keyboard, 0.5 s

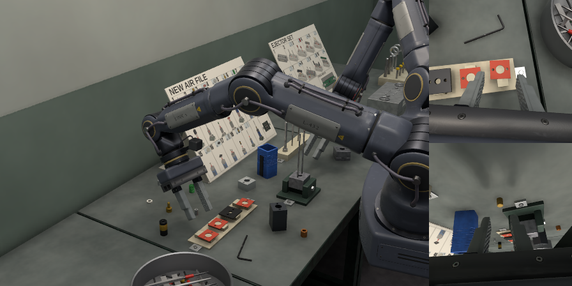R 276 653 1380, -51 74 -44, 66 0 -76, 27. L -48 648 1060, 40 82 -41, -71 0 -71, 45. Base. Camera 721, -1 41 91, 100 2 0

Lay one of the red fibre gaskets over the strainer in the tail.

R> a8 f13 s7
